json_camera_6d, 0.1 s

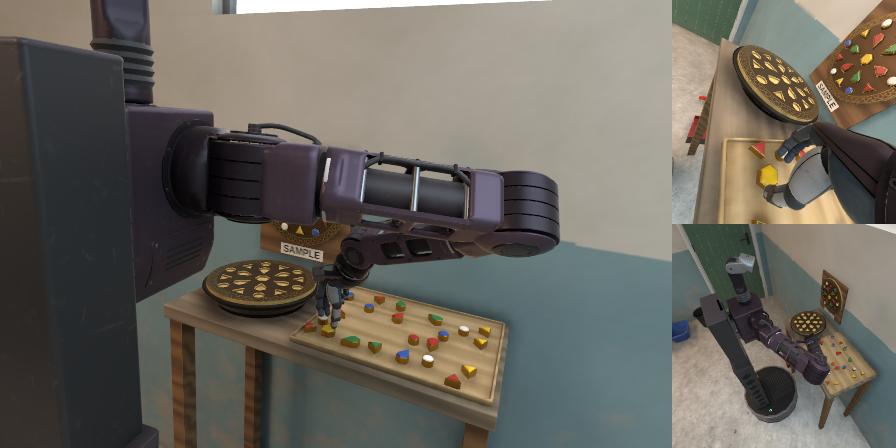R -13 181 808, -7 97 25, -38 -25 89, 36, tips 13 15 104, 20 64 105, 5 64 105, -8 34 56, -18 33 50. Base. Camera 422, 7 -97 -25
{"arm": {"position": [-0.013, 0.181, 0.808], "rotation": [-0.921, 0.035, -0.388, -0.384, -0.254, 0.888], "gripper": 0.036, "thumb": [0.013, 0.015, 0.104], "index": [0.020, 0.064, 0.105], "middle": [0.005, 0.064, 0.105], "ring": [-0.008, 0.034, 0.056], "little": [-0.018, 0.033, 0.050]}, "base": [0.000, 0.000, 0.000]}

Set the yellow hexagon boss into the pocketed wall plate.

{"arm": {"position": [-0.014, 0.186, 0.809], "rotation": [-0.923, 0.035, -0.384, -0.380, -0.256, 0.889], "gripper": 0.037, "thumb": [0.013, 0.015, 0.104], "index": [0.020, 0.064, 0.105], "middle": [0.005, 0.065, 0.105], "ring": [-0.009, 0.034, 0.056], "little": [-0.018, 0.033, 0.049]}, "base": [0.000, 0.000, 0.000]}
